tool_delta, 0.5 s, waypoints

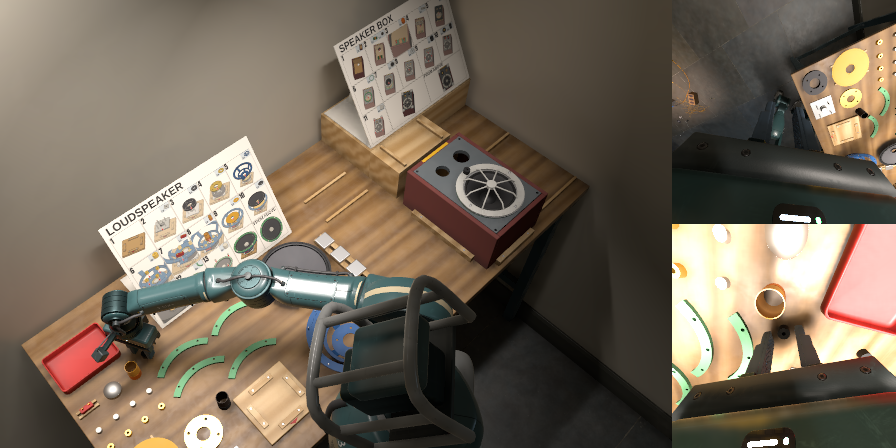R -459 1403 652, 1 100 0, -95 1 33, 31. L -311 1120 168, -1 100 0, -8 0 100, 26. Base. Camera 1430, 0 81 59, 100 0 0

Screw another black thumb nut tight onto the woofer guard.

R500500513500500502469 L500500500500500500500 B500500500
